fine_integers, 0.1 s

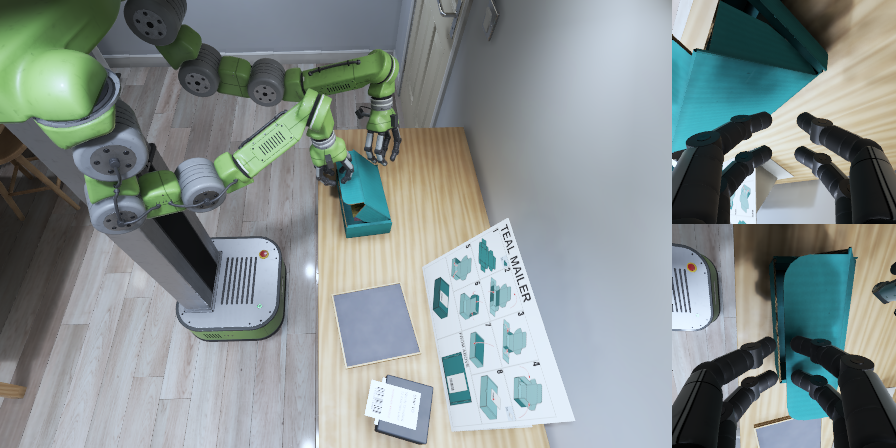R 490 -16 1023, 21 2 -98, 97 11 21, 12, tips 18 -14 147, 18 14 147, -18 14 147, -18 -14 146. L 630 65 1001, 9 -43 -90, 69 68 -26, 22, tips 19 19 147, 18 -19 146, -18 -19 146, -18 19 146. Base. Camera 475 -674 1867, 1 51 -86, 100 -2 -1
48995,-1638,102298,19969,22278,2386,1236,1824,-1426,14657,1842,1410,14672,-1842,1426,14658,-1842,-1450,14640,62956,6454,100109,10298,26511,-5524,2201,1870,1894,14665,1842,-1907,14639,-1842,-1928,14648,-1842,1874,14644,0,0,0

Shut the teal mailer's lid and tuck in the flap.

48988,-1658,102226,19982,22294,2368,1262,1828,-1415,14653,1842,1416,14704,-1842,1484,14719,-1842,-1445,14641,63483,3180,97226,11396,25854,-6033,2252,1813,1954,14628,1842,-1837,14633,-1842,-1968,14631,-1842,1878,14639,-10,2,0
